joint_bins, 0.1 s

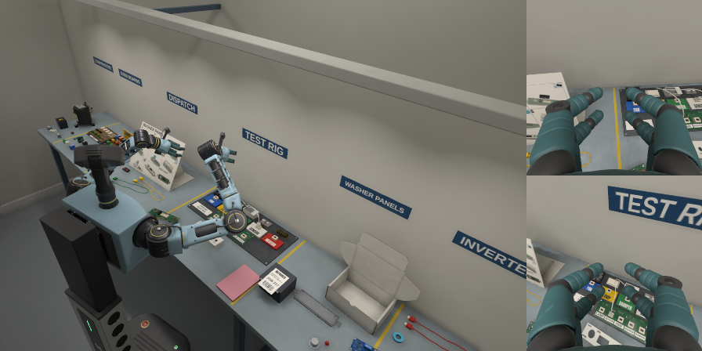R joints 89 43 -49 108 62 -90 130, 571 -158 420, 79 20 -57, 24 -97 0, 27, tips 19 -22 131, 19 22 131, -19 21 131, -19 -21 131. L joints 67 42 -37 118 49 -90 128, 569 153 342, 80 -20 -57, -25 -97 0, 29, tips 19 23 131, 19 -23 131, -19 -23 131, -19 23 131. Torso joints 709. Base. Camera -471 -960 1219, 71 41 -57, 53 -85 5

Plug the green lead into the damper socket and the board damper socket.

128 128 128 128 128 128 128 62 128 128 128 128 128 128 128 128 128 128 128 128 128 128 128 128 128 128 128 67 128 128 128 128 128 128 128 128 128 128 128 128 128 139 149 136
